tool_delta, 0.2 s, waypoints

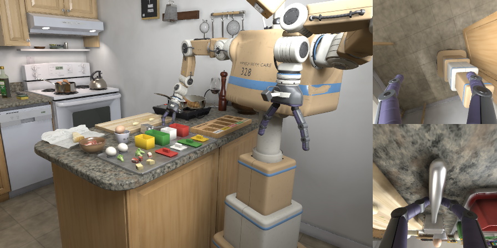R -119 446 1571, -36 87 -34, 69 0 -72, 19, tips 0 -17 146, 0 18 146. L 267 236 724, 0 100 0, -54 0 84, 126, tips 0 75 146, 0 -74 147. Base. Camera 1376, 0 27 96, 100 -1 0

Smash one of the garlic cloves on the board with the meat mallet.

R496500495500500500484t500512495i500482493 L500500500500500500500
